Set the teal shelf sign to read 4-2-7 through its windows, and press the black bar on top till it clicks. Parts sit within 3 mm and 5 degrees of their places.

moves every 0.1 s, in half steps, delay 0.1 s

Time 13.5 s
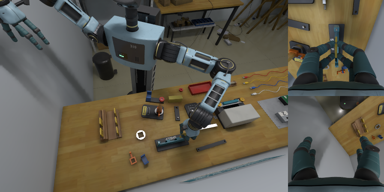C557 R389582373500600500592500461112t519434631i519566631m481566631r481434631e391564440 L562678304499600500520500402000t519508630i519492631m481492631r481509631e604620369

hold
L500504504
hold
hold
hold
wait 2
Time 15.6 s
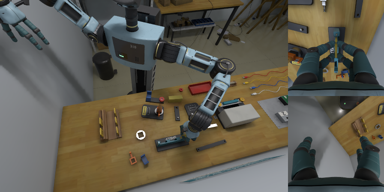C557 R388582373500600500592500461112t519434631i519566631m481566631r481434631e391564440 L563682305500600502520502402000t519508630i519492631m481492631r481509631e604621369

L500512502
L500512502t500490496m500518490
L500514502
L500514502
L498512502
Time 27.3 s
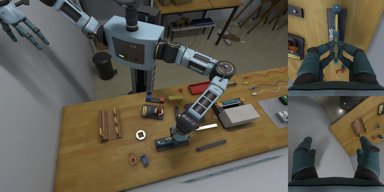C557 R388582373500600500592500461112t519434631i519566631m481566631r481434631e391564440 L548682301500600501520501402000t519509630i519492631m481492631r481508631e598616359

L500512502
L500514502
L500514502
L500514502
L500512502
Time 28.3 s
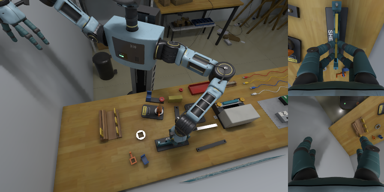C557 R388582373500600500592500461112t519434631i519566631m481566631r481434631e391564440 L549688301500600501520501402000t518509630i519492631m481492631r481508631e597617358

L500512502
L500512502
L500512502
L500514502
L500514502
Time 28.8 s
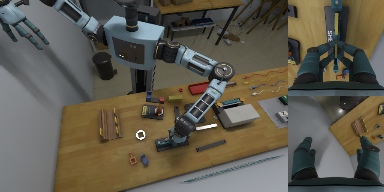C557 R388582373500600500592500461112t519434631i519566631m481566631r481434631e391564440 L549691301500600501520501402000t518509630i519492631m481492631r481508631e597617357

L500512502
hold
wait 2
Lt500491496i500516491m500517491r500483492
L500496502t500496499i500508497m500508497r500492497
Lt500501500i500499500m500499500r500501500
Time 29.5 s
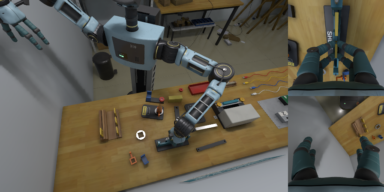C557 R388582373500600500592500461112t519434631i519566631m481566631r481434631e391564440 L549693301500600501520501402001t518509630i519492630m481492631r481509631e596617357

L500492502t500502500i500497500m500497500r500502500
L500482502t500504500i500495500m500496500r500504500
L498466504t500510500i500489500m500489500r500510500
L486442506500506500500
L470424509500516500500t500506500i500493500m500493500e492482494
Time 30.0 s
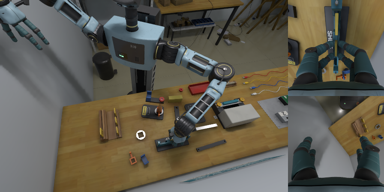C557 R388582373500600500592500461112t519434631i519566631m481566631r481434631e391564440 L548689302500600501520501402016t519516631i519485631m481485631r481515631e597617358

L438426513500534500500e480472478
L408438518500548500500r500501500e465466461
L388460524500560500500
L378476526500566500500
L373488528500568500500
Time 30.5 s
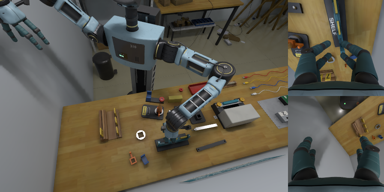C557 R388582373500600500592500461112t519434631i519566631m481566631r481434631e391564440 L532676304501600501490501400024t519520631i519480631m481480631r481520631e590611350

L371496528500568502500
L371500528500568502500
L371500528500568502500e405480446
L371500528500568502500e401482452
L369500528500568504500e395486458
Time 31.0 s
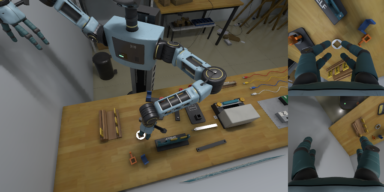C557 R388582373500600500592500461112t519434631i519566631m481566631r481434631e391564440 L505676310502600500443501418024t519520631i519480631m481480631r481520631e571606338

L371500528500568504500
L371502528500568504500
L372508526500568504500
L378522526500566502500
L398542522500556502500
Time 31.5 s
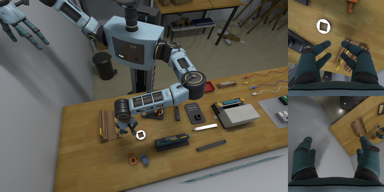C557 R388582373500600500592500461112t519434631i519566631m481566631r481434631e391564440 L477676315501600500410501456024t519520631i519480631m481480631r481520631e547606332

L422560517500542502500
L454560509500526504500
L478550504
L494532502
hold
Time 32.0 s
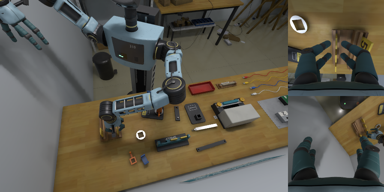C557 R388582373500600500592500461112t519434631i519566631m481566631r481434631e391564440 L464687317501600501402501479024t519520631i519480631m481480631r481520631e536612331

hold
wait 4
L504500500
hold
hold
hold
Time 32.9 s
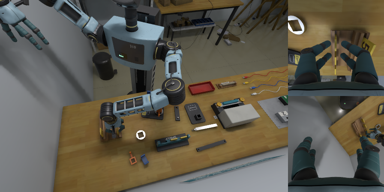C557 R388582373500600500592500461112t519434631i519566631m481566631r481434631e391564440 L464689317500600500402500479024t519520631i519480631m481480631r481520631e537613331

L504514502
L506530500498502498500t500496500i500505500m500506500r500494500
L506540500
L504540500t500496500m500506500
L502528502t500496500i500505500m500506500r500494500
Lt500496500i500505500m500506500r500494500
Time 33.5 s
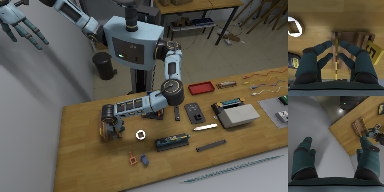C557 R388582373500600500592500461112t519434631i519566631m481566631r481434631e391564440 L464695317501600500402501480015t519516631i519484631m481486631r481515631e535616331

L502504502500500502500t500496500m500506500r500494500
Lt500496500i500505500m500506500r500494500
Lt500496500i500505500m500501499r500499499
Lt500496500i500505500m500501499r500500499
Lt501500500i500501500m500504499r500497499
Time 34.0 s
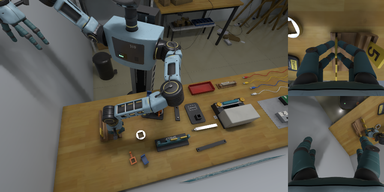C557 R388582373500600500592500461112t519434631i519566631m481566631r481434631e391564440 L464696317500600500402500480004t519510631i519490631m481490632r481510632e536616331

Lt500496498i500507497m500511496r500489496
L502490500t500491495i500514492m500518492r500482492
L502472500t500488494i500519490m500521489r500478489
L504444500e506466502
L506414500500498500500i500517491e512454502
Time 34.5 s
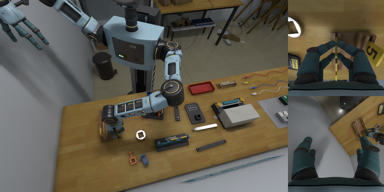C557 R388582373500600500592500461112t519434631i519566631m481566631r481434631e391564440 L464692317500600500402500480000t519509630i519492630m481492631r481509631e536614331

L518394498500488500500
L540384493500474500500
L570396483500456500500
L598418474502438500500
L619446470502426498500
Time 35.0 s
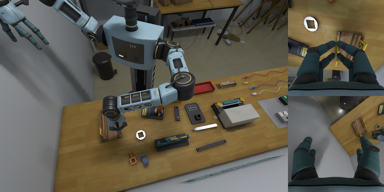C557 R388582373500600500592500461112t519434631i519566631m481566631r481434631e391564440 L474671314499600499409499458000t519509630i519492630m481492631r481509631e548604332

L631472466502418498500
L635488466502414498500
L637496464502412498500e603502536
L637500464500412498500
L639500466500410498500
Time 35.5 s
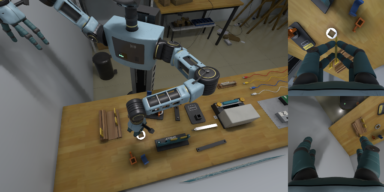C557 R388582373500600500592500461112t519434631i519566631m481566631r481434631e391564440 L502667307500600500450500413000t519509630i519492630m481492631r481509631e572603339

L639506466500410498500
L637514466500412498500
L625532468500420498500
L602556474500434498500
L572568483500454498500
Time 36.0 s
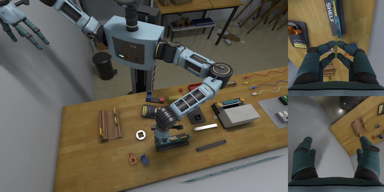C557 R389582373500600500592500461112t519434631i519566631m481566631r481434631e391564440 L529672300499600500509500400000t519509630i519492630m481492631r481509631e588609349

L540564493500474498500
L518544498
L506524500
L502508502500498500500
hold
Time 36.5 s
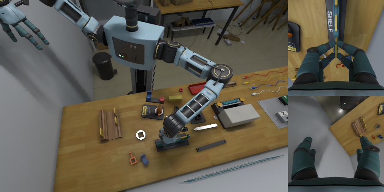C557 R388582373500600500592500461112t519434631i519566631m481566631r481434631e391564440 L534681298500600500520500402000t519509630i519492630m481492631r481508631e589612350

hold
hold
hold
hold
L498498504
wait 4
L500502500500500502500
L500506500502500502500
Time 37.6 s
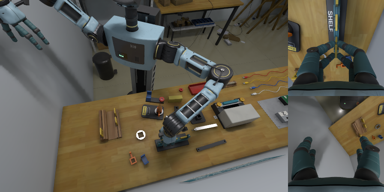C557 R388582373500600500592500461112t519434631i519566631m481566631r481434631e391564440 L534681298500600500520500402000t519509630i519492630m481492631r481508631e589612350

L500510502
L500512502
L500514502500500502500
L500514502
L500514502
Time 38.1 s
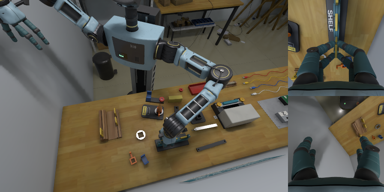C557 R388582373500600500592500461112t519434631i519566631m481566631r481434631e391564440 L534683298499600502520502402000t519509630i519492630m481492631r481508631e589613349

L500512502t499490496i501518491m501521489
L500512502
L500514502
L500514502e494494496
L500514502e492494494
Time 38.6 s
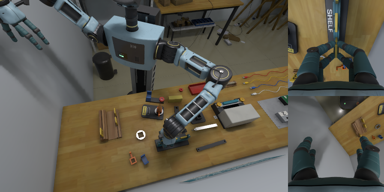C557 R388582373500600500592500461112t519434631i519566631m481566631r481434631e391564440 L534687298498600501520502402000t518509630i519492630m481492631r481509631e589613349

L500512502e496500496
L500512502e496502496
L500512502
L500514502
L500514502
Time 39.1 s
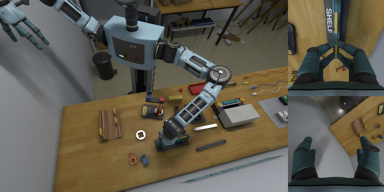C557 R388582373500600500592500461112t519434631i519566631m481566631r481434631e391564440 L534690298498600501520502402000t518509630i519492630m481492631r481509631e588613348

L500514502
L498514502
L498512502
L500508502
L500504502
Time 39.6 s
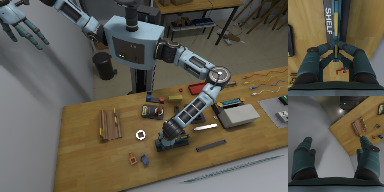C557 R388582373500600500592500461112t519434631i519566631m481566631r481434631e391564440 L534693298498600501520502402000t518509630i519492630m481492631r481509631e588614348

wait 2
Lt500493497i500512494m500514493r500487494
L500498502t500498500i500503499m500503499r500497499
Lt500502500i500498500m500498500r500502500
L500494502t500501500i500499500m500499500r500501500
L500482502t500503500i500498500m500498500r500502500
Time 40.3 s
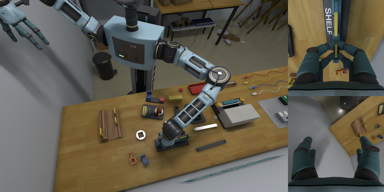C557 R388582373500600500592500461112t519434631i519566631m481566631r481434631e391564440 L534693298498600501520502402005t518511631i519490631m481490632r481511632e588614348

L502466502t500504500i500496500m500495500r500505500
L514440502t500515500i500485500m500482499r500517499
L534422503500498500500t500512500m500485499r500514499
L566424501500498498500m500490499r500510499
L596438500500498498500r500503500
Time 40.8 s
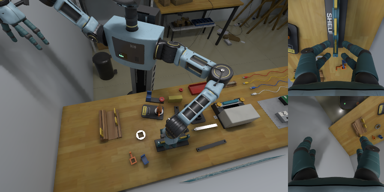C557 R388582373500600500592500461112t519434631i519566631m481566631r481434631e391564440 L539681298498600501521501402031t518524631i519477631m481476631r481524631e592613352

L620462500500498498500
L630478500
L634490500500496498500
L636496498
L636498498500496496500
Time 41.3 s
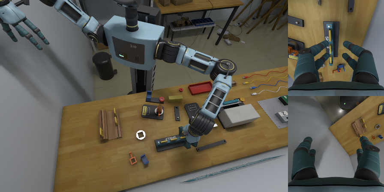C557 R389582373500600500592500461112t519434631i519566631m481566631r481434631e391564440 L566676298498600501523501403033t518524631i519475631m481475631r481525631e602618365

L636500500
L636500500
L636502500498496498500e510518528
L634512500e508516520
L626530500498496496500e506512514
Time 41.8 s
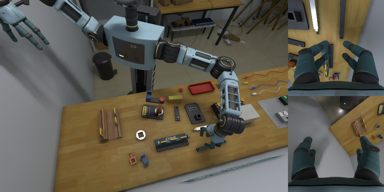C557 R389582373500600500592500461112t519434631i519566631m481566631r481434631e391564440 L594676297499600500525501403033t518525631i519475631m481475631r481525631e606622373

L608560500e500506502
L586586500
L558602501
L536602503
L518584502
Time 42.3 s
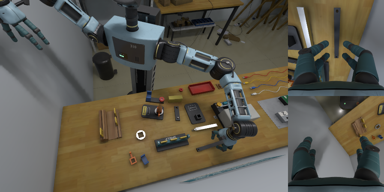C557 R389582373500600500592500461112t519434631i519566631m481566631r481434631e391564440 L611691297500600501526501403033t518525631i519475631m481475631r481525631e605622372

L508562502
L504534502
hold
hold
L500500504
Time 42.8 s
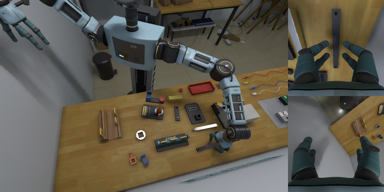C557 R389582373500600500592500461112t519434631i519566631m481566631r481434631e391564440 L612702297500600500526500403033t518525631i519475631m481475631r481525631e604622369

hold
hold
hold
L498512502
L496528500500498502500t500496500i500505500m500505500r500495500
L496538500
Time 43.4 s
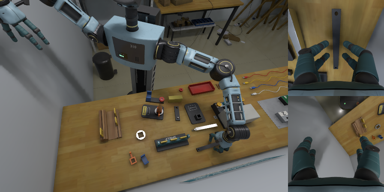C557 R389582373500600500592500461112t519434631i519566631m481566631r481434631e391564440 L612704297500600500526500403032t518524631i519476631m481476631r481524631e603622368

L496536500t500496500r500495500
L498524502t500496500i500505500m500505500r500495500
Lt500496500i500505500m500505500r500495500
Lt500496500r500495500
Lt500496500i500505500m500505500r500495500
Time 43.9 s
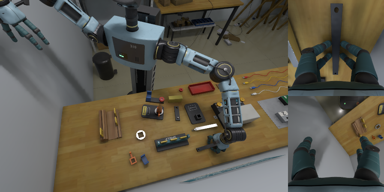C557 R389582373500600500592500461112t519434631i519566631m481566631r481434631e391564440 L612709297500600500527500404019t518518631i519483631m481483631r481517631e602621365

L500498502t500501500i500502500m500499500r500499500
Lt500488495i500519492m500519492r500480491
Lt500476487i500536477m500537477r500463476
Lt500467480i500545463m500546463r500454462
L498488502t500469481i500544464r500455463
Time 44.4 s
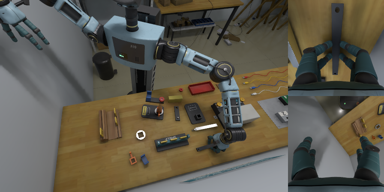C557 R389582373500600500592500461112t519434631i519566631m481566631r481434631e391564440 L612709297500600500527500404013t518515629i519486630m481485630r481514630e602621365

L498472502r500456464
L498446502
L498418504
L488396504500502500500
L472384504
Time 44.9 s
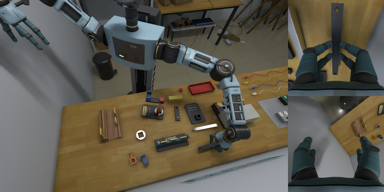C557 R389582373500600500592500461112t519434631i519566631m481566631r481434631e391564440 L611697296499600500527500404013t518515629i519486630m481485630r481514630e605622370

L444392503
L416410503502502500500
L390436502502504500500
L376462502502504500500
L368480504500504500500
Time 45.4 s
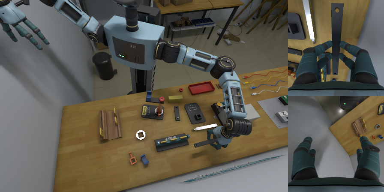C557 R389582373500600500592500461112t519434631i519566631m481566631r481434631e391564440 L594680296500600500525500403013t518515629i519486630m481485630r481514630e605621372

L364492504500504500500
L362498504500506500500
L360500504
L366506504502504502500
L376516504502504502500
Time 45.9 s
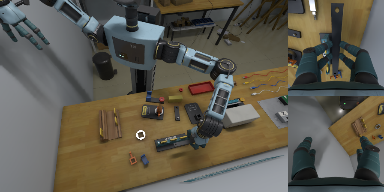C557 R389582373500600500592500461112t519434631i519566631m481566631r481434631e391564440 L566679296501600500522499402013t518515629i519486630m481485630r481514630e601618364

L402526504
L434532505
L466528503500502502500
L486516504
hold
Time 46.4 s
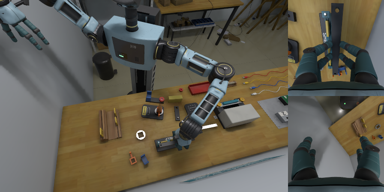C557 R388582373500600500592500461112t519434631i519566631m481566631r481434631e391564440 L552685296501600500520500402013t518515629i519486630m481485630r481514630e597617357

hold
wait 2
L498500506500498502500
L498500512t501471482
L496500514
L496498516500498500500
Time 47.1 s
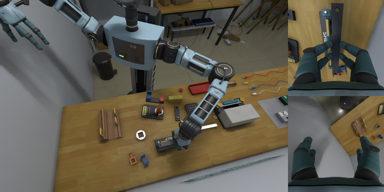C557 R388582373500600500592500461112t519434631i519566631m481566631r481434631e391564440 L552685297500600500521500402013t519514629i519486630m481485630r481514630e597617358

L496498516
L496500516502498502500
L496500516502498502500
L496500516502498502500
L496500514
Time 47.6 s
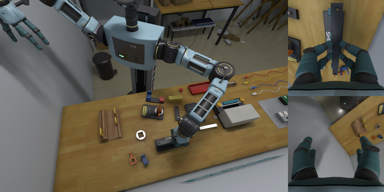C557 R388582373500600500592500461112t519434631i519566631m481566631r481434631e391564440 L551685300499600501522501402013t519514629i519486630m481485630r481514630e598618359

L496504512
L498508510
L498510506
L500512504
L500512502
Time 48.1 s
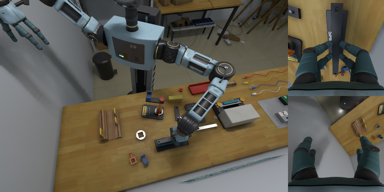C557 R388582373500600500592500461112t519434631i519566631m481566631r481434631e391564440 L550687302499600501522502403013t519514629i519486630m481485630r481514630e598618359

L500508502
L500504502t499471483i500544463m500545463
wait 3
L498502502
L498508502
L498512502
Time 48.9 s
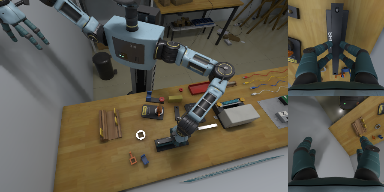C557 R388582373500600500592500461112t519434631i519566631m481566631r481434631e391564440 L550689302499600501522502403013t518515629i519486630m481485630r481514630e598618359

L498516502
L498522502
L498526502
L498528502t501470482i500543465m500544465
L498534502
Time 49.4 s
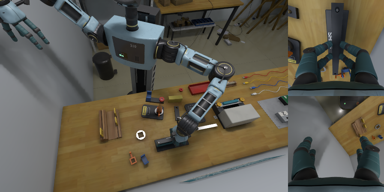C557 R389582374500600500592500462112t519434631i519566631m481566631r481434631e391564440 L550689302499600501522501403012t518515629i519486630m481485630r481514630e598618359

L500502498500500500500
L500502500502500500500
hold
L498502500
hold
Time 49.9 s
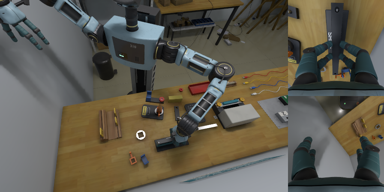C557 R388582373500600500592500461112t519434631i519566631m481566631r481434631e391564440 L550689302499600501522502403013t519515629i519486630m481485630r481514630e598618359

hold
L496500502
L496498502
hold
hold
hold
